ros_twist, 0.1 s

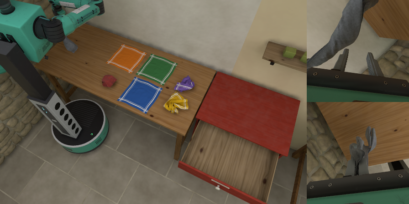R 484 96 1175, 5 17 -98, -33 -93 -17, 5. L 363 183 1024, 95 -20 -25, 1 81 -59, 44. Base. Camera -707 -1181 2385, 48 20 -85, 33 -94 -4

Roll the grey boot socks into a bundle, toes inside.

right_twist: {linear: {x: 0.000, y: 0.000, z: 0.000}, angular: {x: 0.00, y: 0.00, z: 0.00}}
right_gripper: {position: 0.000}
left_twist: {linear: {x: 0.000, y: -0.024, z: 0.001}, angular: {x: -1.80, y: 0.30, z: 0.40}}
left_gripper: {position: 0.044}
cmd_vel: {linear: {x: 0.000, y: 0.000}, angular: {z: 0.00}}
